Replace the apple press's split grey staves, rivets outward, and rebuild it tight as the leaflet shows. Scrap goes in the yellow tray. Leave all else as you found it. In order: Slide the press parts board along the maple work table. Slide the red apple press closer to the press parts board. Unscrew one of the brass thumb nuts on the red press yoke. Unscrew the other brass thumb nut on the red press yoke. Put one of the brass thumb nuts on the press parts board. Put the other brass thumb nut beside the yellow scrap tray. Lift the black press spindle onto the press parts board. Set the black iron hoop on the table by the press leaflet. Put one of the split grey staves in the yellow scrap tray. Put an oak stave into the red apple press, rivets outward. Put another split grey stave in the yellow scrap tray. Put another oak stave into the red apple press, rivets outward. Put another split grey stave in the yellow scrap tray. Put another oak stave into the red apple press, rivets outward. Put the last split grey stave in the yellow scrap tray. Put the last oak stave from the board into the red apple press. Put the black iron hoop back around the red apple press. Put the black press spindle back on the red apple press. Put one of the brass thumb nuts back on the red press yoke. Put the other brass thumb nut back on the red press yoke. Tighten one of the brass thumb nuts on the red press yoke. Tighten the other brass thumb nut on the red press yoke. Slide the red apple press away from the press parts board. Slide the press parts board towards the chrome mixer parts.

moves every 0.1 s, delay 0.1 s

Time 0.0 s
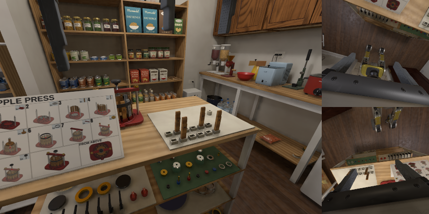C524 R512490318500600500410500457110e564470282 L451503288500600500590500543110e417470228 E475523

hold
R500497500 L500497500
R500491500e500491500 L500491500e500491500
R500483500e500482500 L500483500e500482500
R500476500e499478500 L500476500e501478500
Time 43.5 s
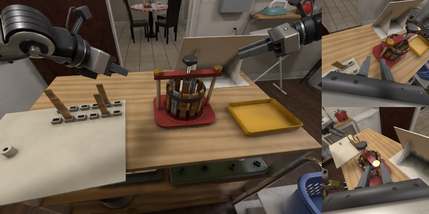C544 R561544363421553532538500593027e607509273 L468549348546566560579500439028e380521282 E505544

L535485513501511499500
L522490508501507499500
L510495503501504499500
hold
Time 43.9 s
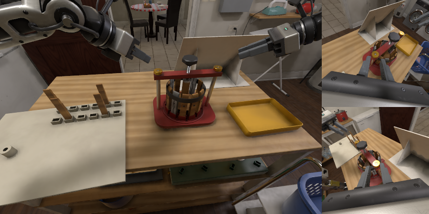C544 R560544363421553532537500593027e607509273 L484542354556565552568500426028e390518293 E505544

hold
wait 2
R500501500 L500501501
R500505500e500504500 L500505501e500502500
R500511500e500511500 L500511500e500508499
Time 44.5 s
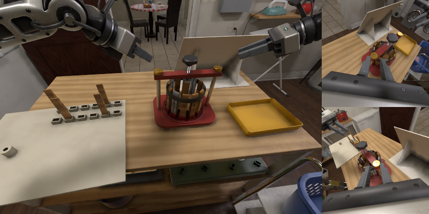C544 R561544363421553532537500593027e607509273 L485542354557564551567500426028e390519293 E505544

R500518500e500517499 L500517500e500515499
R500521500e500520500 L500522500e500520500
R500524500e501521500 L500524500e500522500
R500522500e501520500 L500522500e500520500
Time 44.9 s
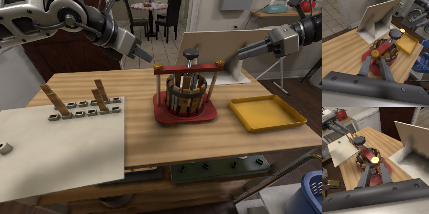C544 R561544363421553532538500593027e607510273 L485543354557564551567500426028e390519293 E505544

R500518500e500518500 L500518500e500518500
R500517500e500518500 L500518500e500518500
R500518500e500518500 L500518500e500518500
R500518500e500518500 L500518500e500518500
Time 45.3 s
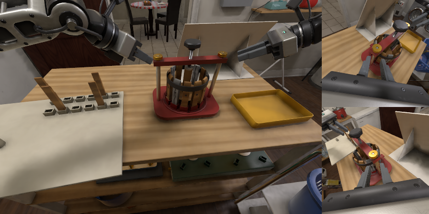C544 R560546363421553532537500593027e607509273 L485544354557564551567500426028e390518293 E505544

R500517500e500518500 L500517500e500518500
R500517500e500517500 L500517500e500518500
R500517500e500517500 L500517500e500517500
R500517500e500517500 L500517500e500517500
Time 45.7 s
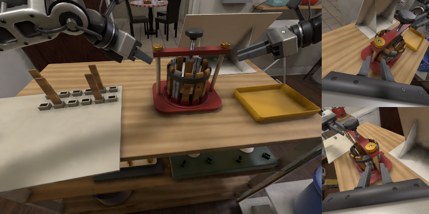C544 R560546363421553532537500593027e607509273 L485544354557564551567500426028e390519293 E505544

R500517500e500517500 L500517499e500517500
R500517500e500517500 L500517500e500516500
R500516500e500516500 L500516500e500516500
R500516500e500516500 L500516500e500516500
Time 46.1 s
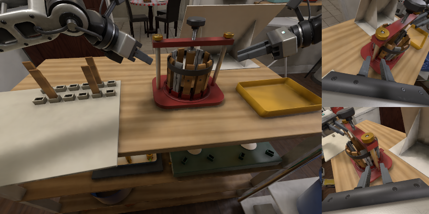C544 R560546363421553532537500593027e607510273 L485544354557564551567500426028e390520293 E505544

R500516500e500516500 L500517500e500516500
R500516500e500516500 L500516500e500516500
R500515500e500516500 L500515500e500516500
R500516500e500516500 L500515500e500516500
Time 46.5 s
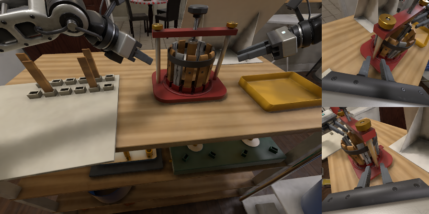C544 R560546363421553532537500593027e607510273 L485544354557564551567500426028e390519293 E505544

R500514500e500515499 L500514500e501515500
R500510500e499513499 L500510500e501513500
Le501507500
R500500500
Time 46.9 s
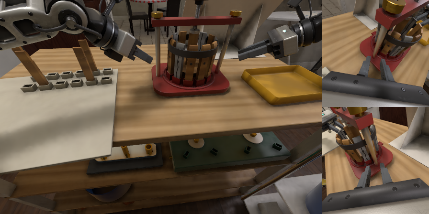C544 R560544363421553532538500593027e607509273 L485543354557564551567500426028e390518293 E505544

hold
hold
hold
R496503501 L502504502
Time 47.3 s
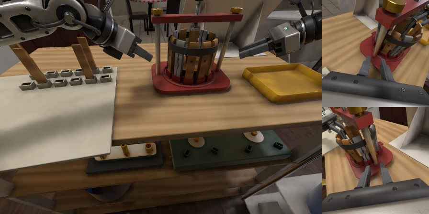C544 R560543363421553532537500593027e607508273 L485542354557564551567500426028e390517293 E505544

R491506503 L506508505
R485511506 L510513510
R480515508 L514516514
R479515508 L514516514
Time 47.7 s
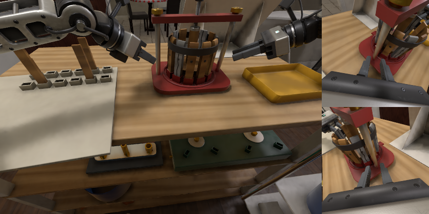C544 R556547365421553532537500593027e605509275 L488546357557564551567500426028e392518295 E505544

R481513507 L513515511
R485510506 L511513509
R488508505 L508511508
R491506504 L506507506
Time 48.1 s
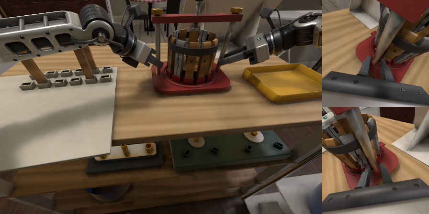C544 R548552368421553532537500593027e602511279 L493552362557564551567500425028e398521300 E505544

R494504502 L504504504
R498502501
hold
R500500500500500500473 L500500500500500500472
